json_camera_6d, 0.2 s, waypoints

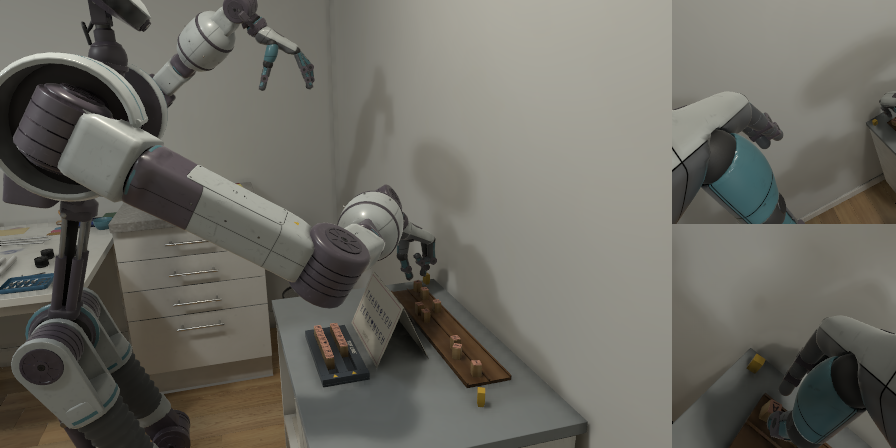R 227 135 1394, 6 95 31, 91 -18 37, 11, tips 22 36 153, 23 81 155, 8 54 93. L -151 -425 1501, 4 95 29, -97 10 -20, 119, tips 21 14 152, 30 -130 154, 6 -130 154. Base. Camera 619, -3 -95 -30
{"right": {"position": [0.227, 0.135, 1.394], "rotation": [-0.403, -0.257, 0.878, 0.913, -0.180, 0.367], "gripper": 0.011, "thumb": [0.022, 0.036, 0.153], "index": [0.023, 0.081, 0.155], "middle": [0.008, 0.054, 0.093]}, "left": {"position": [-0.151, -0.425, 1.501], "rotation": [0.223, 0.280, -0.934, -0.974, 0.098, -0.203], "gripper": 0.119, "thumb": [0.021, 0.014, 0.152], "index": [0.030, -0.130, 0.154], "middle": [0.006, -0.130, 0.154]}, "base": [0.000, 0.000, 0.000]}

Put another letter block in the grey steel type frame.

{"right": {"position": [0.230, 0.146, 1.398], "rotation": [-0.403, -0.257, 0.878, 0.913, -0.181, 0.366], "gripper": 0.010, "thumb": [0.022, 0.036, 0.153], "index": [0.023, 0.080, 0.155], "middle": [0.009, 0.055, 0.093]}, "left": {"position": [-0.151, -0.425, 1.501], "rotation": [0.223, 0.279, -0.934, -0.974, 0.098, -0.203], "gripper": 0.119, "thumb": [0.021, 0.014, 0.152], "index": [0.030, -0.130, 0.154], "middle": [0.006, -0.130, 0.154]}, "base": [0.000, 0.000, 0.000]}
